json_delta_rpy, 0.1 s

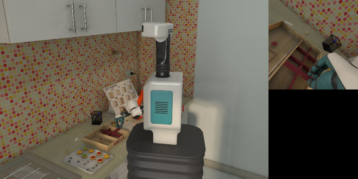R 352 -527 75, 6 -2 -100, 93 -37 6, 0, tips 15 40 124, 24 54 125, 6 54 125, -10 42 56, -22 42 51. Base. Camera -94 1020 860, 20 -94 -29, -98 -20 -2

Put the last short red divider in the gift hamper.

{"arm": {"position": {"x": 0.3, "y": 1.2, "z": -2.1}}}
